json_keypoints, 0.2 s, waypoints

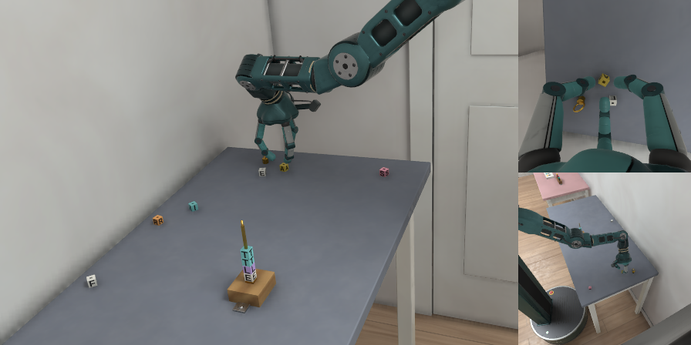R 599 -20 46, 0 0 -100, -9 100 0, 34, tips 0 -25 153, 22 13 153, -22 13 153. Camera -310 957 644, 64 -63 -43, -73 -67 -12
{"arm": {"points": [598.6, -19.5, 165.5, 601.1, -46.5, 45.5, 596.0, 7.4, 45.5], "thumb": [0.0, -25.4, 152.6], "index": [21.8, 12.6, 152.6], "middle": [-22.0, 12.7, 152.7]}}

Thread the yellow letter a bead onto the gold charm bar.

{"arm": {"points": [598.6, -19.5, 163.5, 600.9, -44.5, 43.6, 596.1, 5.4, 43.5], "thumb": [0.0, -21.9, 152.6], "index": [18.8, 10.6, 152.6], "middle": [-19.0, 10.7, 152.7]}}
